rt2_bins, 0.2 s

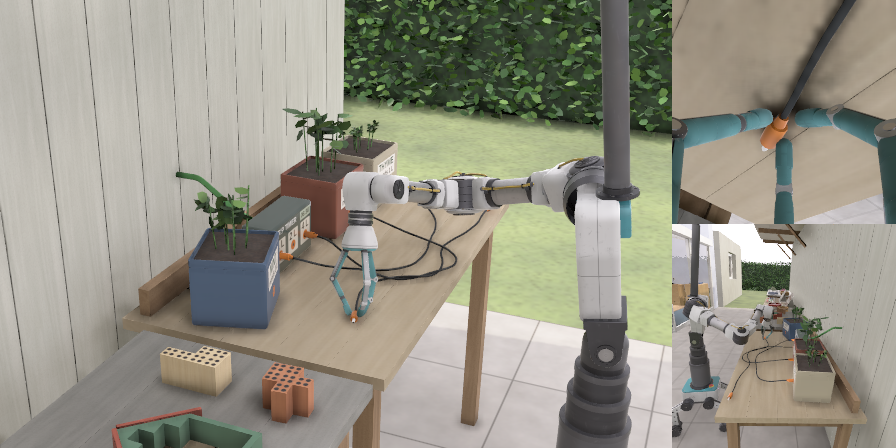R 572 19 837, -7 36 -93, -100 -7 4, 22, tips 0 -18 200, 15 9 199, -15 9 200. Base. Camera 123 1872 1871, 24 -89 -39, -96 -27 1

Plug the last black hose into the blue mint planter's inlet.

0 128 128 127 128 128 128 235 128 130 128 125 126 128 130 127 127 128 128 128
